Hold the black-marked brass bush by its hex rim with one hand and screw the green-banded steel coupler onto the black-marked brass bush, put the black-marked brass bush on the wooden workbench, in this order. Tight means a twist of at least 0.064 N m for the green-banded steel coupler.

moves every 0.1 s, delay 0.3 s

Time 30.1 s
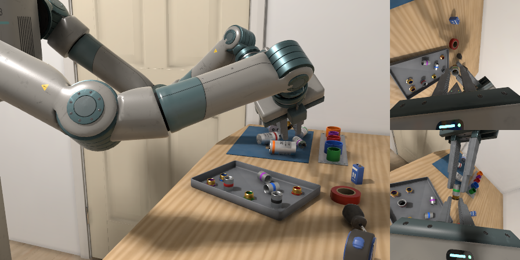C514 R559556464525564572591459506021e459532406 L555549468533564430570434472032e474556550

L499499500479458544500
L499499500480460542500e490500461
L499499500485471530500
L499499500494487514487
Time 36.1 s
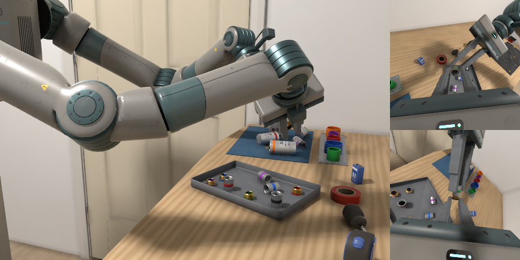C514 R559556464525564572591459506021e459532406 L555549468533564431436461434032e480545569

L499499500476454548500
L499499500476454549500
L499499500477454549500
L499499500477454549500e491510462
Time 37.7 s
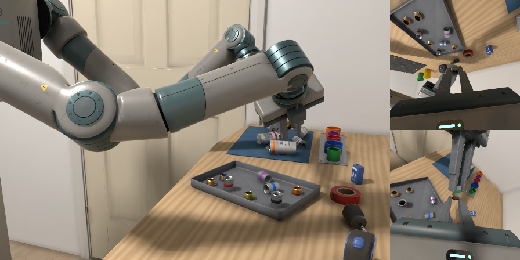C514 R559556464525564572591458506021e459532406 L555549468533564431587507548022e468559530

L499499500524546451500
L499498500524546451500
L498498500524545451500
L498499500524545451500e510487529
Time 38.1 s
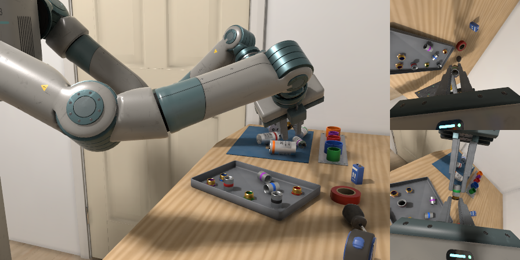C514 R559556464525564572591458506021e459532406 L555549468533564431586450495022e472557543

L498499500524546451500
L499499500524546451500
L499499500524546451500
L499499501524546451500
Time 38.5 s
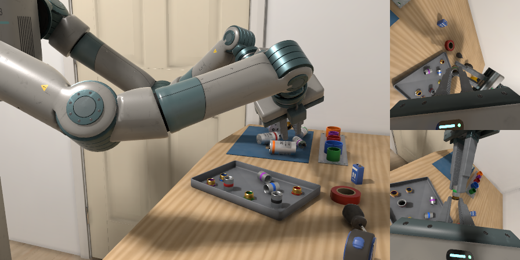C514 R559556464525564572591458506021e459532406 L555549468533564431529423443022e475553555

L498499501524546451500
L498499500524546451500
L498499500524546452500e507483516
L499499500524546452500
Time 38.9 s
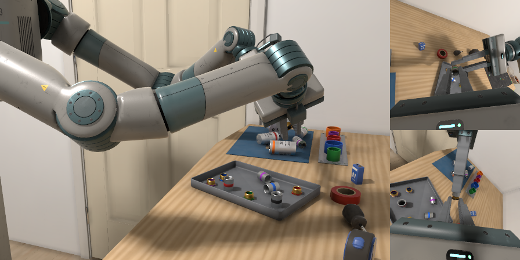C514 R559556464525565572591458506021e459532406 L555549468533564431453448429022e479548565

L499499500524546452500
L499499500524546451500
L498499500524546451500
L498499500524546451500
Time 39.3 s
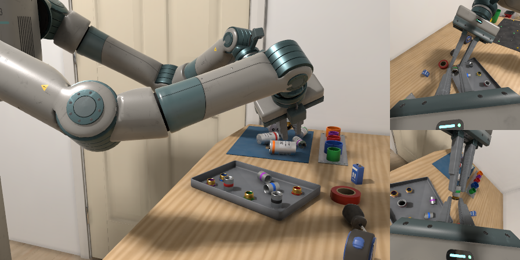C514 R559556464525565572591459506021e459532406 L555549468533564431408507462022e481542572

L498499500525546451500
L499499500525546451500
L499499500525545451500
L499499500524545452500
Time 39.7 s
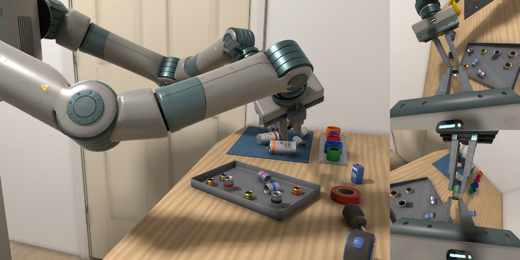C514 R559556464525565572591459506021e459532406 L555549468533564430424562520022e483536577

L499499500524545451500
L499498500525546451500
L499498500525546451500
L499498500525546451500
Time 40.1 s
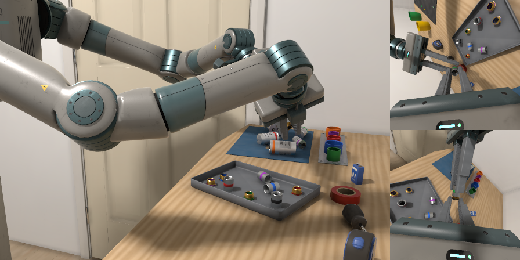C514 R559556464525564572591458506021e459532406 L555549468534564431489576564022e485529581

L499499500523543454500
L499499500516531467500
hold
L498498500503505494500
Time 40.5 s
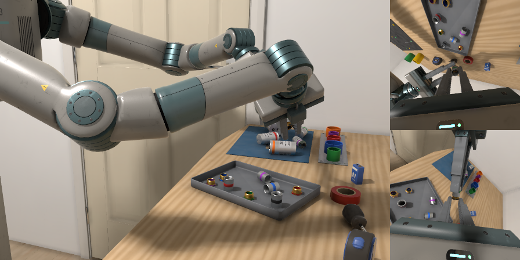C514 R559556464525564572591459505021e459532406 L556549468533564431563540567022e486523584

Le500504496
hold
hold
L499499500
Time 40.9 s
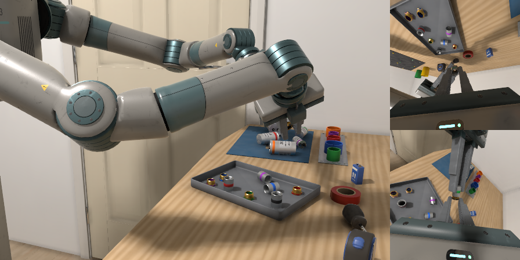C514 R559556464525564572591459506021e459532406 L555549468534564431582517555022e487521585

L499499500499498503510
L499499500492486516500
L499499499484471532500
L498499499478460543500
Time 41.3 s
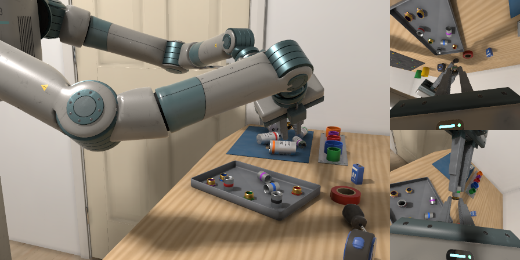C514 R559556464525564572591459506021e459532406 L555549468534564431581517555027e487522585

L498499499477455548500
L498499500476454548500
L499498500476454549500
L499499500476454549500
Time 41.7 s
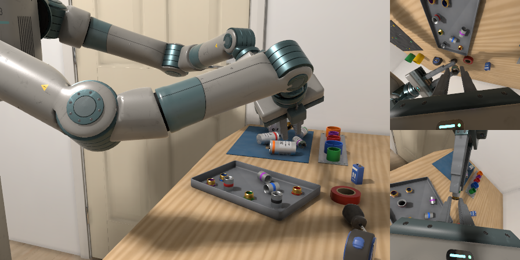C514 R559556464525565572591459506021e459532406 L555549468533564431548552571032e486524583

L499499500476455549500
L498500499476454548500
L499499500476454548500
L499499499476454548500e495520484
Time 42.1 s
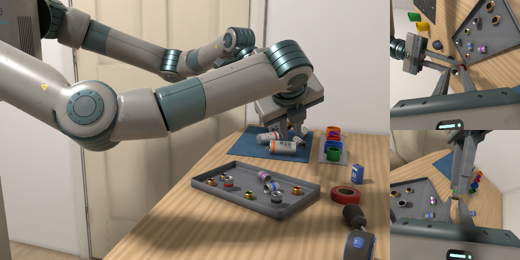C514 R559556464525565572591459506021e459532406 L556549468533564431471577558032e485529581

L499498499475454549500
L499499500476454549500
L499499500476454549500
L499500500476454548500
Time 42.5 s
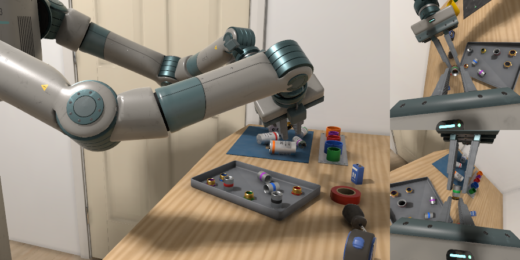C514 R559556464525564572591458506021e459532406 L556549468533564431414551506032e484535577

L498499499476454548500
L499499500476454548500e492520477
L499498500476454549500
L499500500476454549500
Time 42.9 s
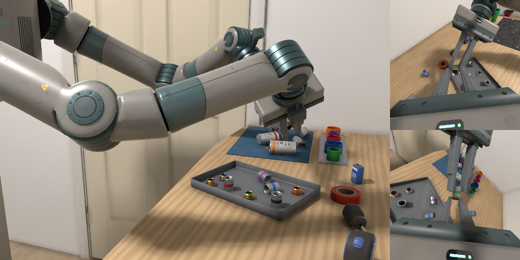C514 R559556464525564572591459506021e459532406 L556549468533564431413491451032e482541572

L499499500476454549500
L498499499476454548500
L499498500476454548500e491516469
L499499500476454549500
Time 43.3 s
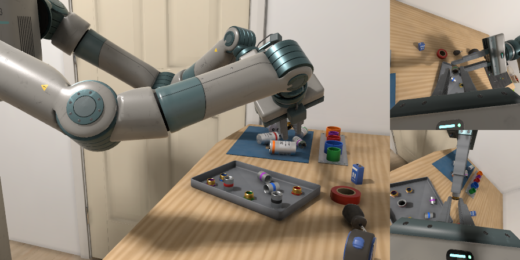C514 R559556464525564572591458506021e459532406 L555549468533564431470437428032e479548565

L499499500476454549500
L499500500477454549500
L499499499477454549500
L499499499476454549500
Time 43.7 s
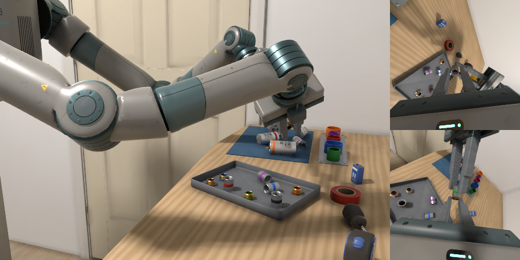C514 R559556464525564572591459506021e459532406 L556549468533564430546425453032e475553556

L499499500476454549500e489507458
L499499500476454548500
L499498500478457546500
L498499500485469533500
